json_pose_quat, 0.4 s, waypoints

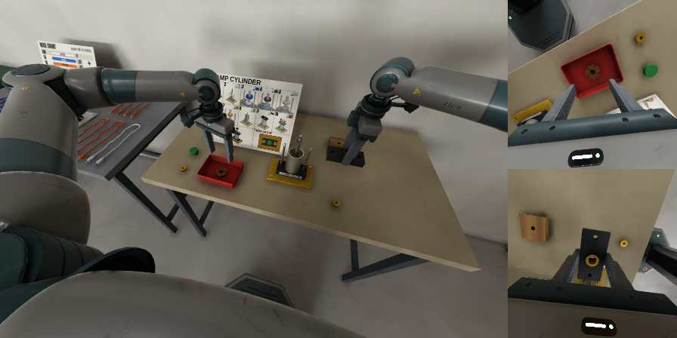R 616 -175 149, 0 0 -100, -100 1 0, 58. L 537 265 108, 0 0 -100, 31 95 0, 80. Base. Head 16 51. Camera 130 21 589, 60 17 -78, 27 -96 0
{"right": {"position": [0.616, -0.175, 0.149], "rotation": [0.001, 0.703, -0.711, 0.001], "gripper": 0.058}, "left": {"position": [0.537, 0.265, 0.108], "rotation": [0.000, 0.155, 0.988, 0.001], "gripper": 0.080}, "base": [0.000, 0.000, 0.000], "head": [0.273, 0.891]}

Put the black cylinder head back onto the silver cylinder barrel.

{"right": {"position": [0.607, -0.073, 0.256], "rotation": [0.001, 0.704, -0.711, 0.000], "gripper": 0.048}, "left": {"position": [0.502, 0.410, 0.076], "rotation": [-0.001, 0.100, 0.995, 0.001]}, "head": [0.272, 0.891]}
